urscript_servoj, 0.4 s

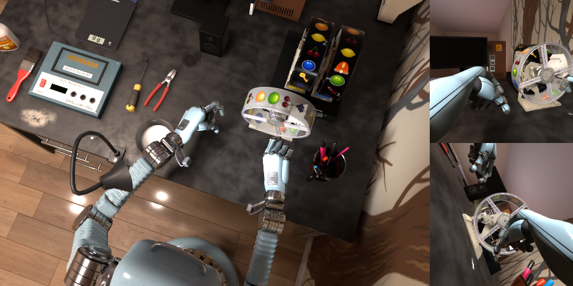R joints 1 5 -3 115 13 -25 -38, 570 -163 88, 66 -29 -69, 73 45 51, 9, tips 17 65 127, 16 112 128, 6 69 81, -9 63 72, -21 61 63. L joints 18 26 -17 108 27 -35 43, 593 60 99, 21 -65 -74, -96 1 -28, 18, tips 17 -59 127, 16 -118 127, 7 -70 82, -9 -63 72, -21 -60 63. Torso joints 365. Camera 190 -69 1381, 25 9 -96, 33 -95 0
servoj([0.0206, 0.0885, -0.0441, 2.0074, 0.2227, -0.4336, -0.6677]) # right
rq_move(234) # right
set_thumb([0.017, 0.065, 0.127]) # right
set_index([0.016, 0.112, 0.128]) # right
set_middle([0.006, 0.069, 0.081]) # right
set_ring([-0.009, 0.063, 0.072]) # right
set_little([-0.021, 0.061, 0.063]) # right
servoj([0.3104, 0.4527, -0.2891, 1.8791, 0.4742, -0.6182, 0.7440]) # left
rq_move(212) # left
set_thumb([0.017, -0.059, 0.127]) # left
set_index([0.016, -0.118, 0.127]) # left
set_middle([0.007, -0.070, 0.082]) # left
set_ring([-0.009, -0.063, 0.072]) # left
set_little([-0.021, -0.060, 0.063]) # left
set_torso([0.365])

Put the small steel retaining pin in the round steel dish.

servoj([0.0563, 0.1529, -0.0913, 2.0526, 0.0535, -0.6571, -0.5791]) # right
rq_move(238) # right
set_thumb([0.016, 0.066, 0.126]) # right
set_middle([0.007, 0.068, 0.081]) # right
set_ring([-0.010, 0.063, 0.072]) # right
set_little([-0.020, 0.061, 0.063]) # right
servoj([-0.0267, 0.4333, -0.2822, 2.0910, 0.2980, -0.3285, 0.6462]) # left
rq_move(255) # left
set_thumb([0.017, -0.073, 0.126]) # left
set_index([0.016, -0.106, 0.127]) # left
set_middle([0.007, -0.069, 0.082]) # left
set_little([-0.020, -0.060, 0.063]) # left
